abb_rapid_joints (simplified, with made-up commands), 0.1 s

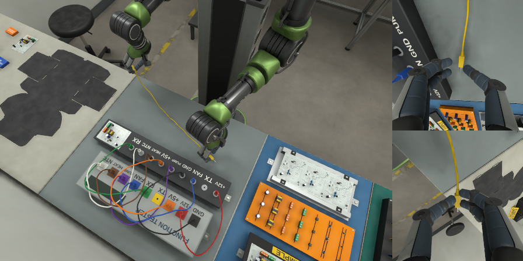R joints 6 -39 125 -5 -108 23, 202 -288 113, 23 -35 -91, 87 -35 35, 5, tips 0 -12 144, 12 11 146, -12 10 146. L joints -16 -9 94 -7 -114 -3, 369 162 47, 21 2 -98, -92 34 -19, 20, tips 0 19 146, 12 -18 146, -12 -18 147. Torso joints 777. Base. Camera 612 238 796, -37 -21 -91, -47 88 -1
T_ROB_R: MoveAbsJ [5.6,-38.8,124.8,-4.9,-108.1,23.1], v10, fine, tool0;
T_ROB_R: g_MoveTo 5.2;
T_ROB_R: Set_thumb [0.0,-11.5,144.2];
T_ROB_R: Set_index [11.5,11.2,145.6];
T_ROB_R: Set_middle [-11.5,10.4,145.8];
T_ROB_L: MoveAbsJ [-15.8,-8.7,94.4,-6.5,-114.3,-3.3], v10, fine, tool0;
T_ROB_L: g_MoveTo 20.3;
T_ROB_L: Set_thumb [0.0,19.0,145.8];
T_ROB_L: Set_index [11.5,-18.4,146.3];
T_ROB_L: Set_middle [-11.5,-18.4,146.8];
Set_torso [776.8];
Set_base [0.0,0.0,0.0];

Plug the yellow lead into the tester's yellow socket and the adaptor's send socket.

T_ROB_R: g_MoveTo 0.0;
T_ROB_R: Set_thumb [0.0,8.4,134.2];
T_ROB_R: Set_index [11.5,-9.4,135.6];
T_ROB_R: Set_middle [-11.5,-9.1,135.9];
T_ROB_L: MoveAbsJ [-15.8,-8.2,93.3,-6.2,-114.3,-2.6], v50, fine, tool0;
T_ROB_L: g_MoveTo 20.2;
T_ROB_L: Set_thumb [0.0,18.8,145.9];
T_ROB_L: Set_index [11.5,-18.3,146.3];
T_ROB_L: Set_middle [-11.5,-18.3,146.9];
